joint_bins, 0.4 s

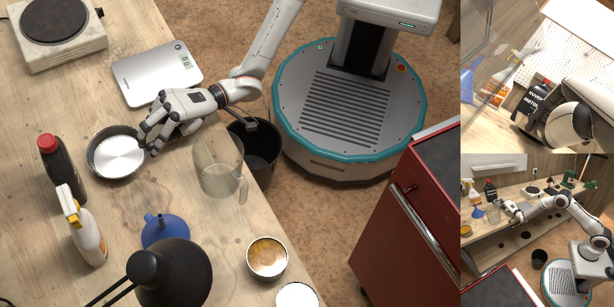R joints 25 57 85 34 -66 11, 845 -419 939, 67 -50 -55, 41 -37 83, 0, tips 19 74 170, 35 62 175, 9 89 177, -14 61 79, -31 59 72. Torso joints 521. Camera 1459 8 2148, -47 -17 -86, -33 94 -1

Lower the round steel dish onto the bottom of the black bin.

128 130 127 128 126 129 0 128 128 128 128 128 128 128 128 128 128 128 128 128 128 128 128
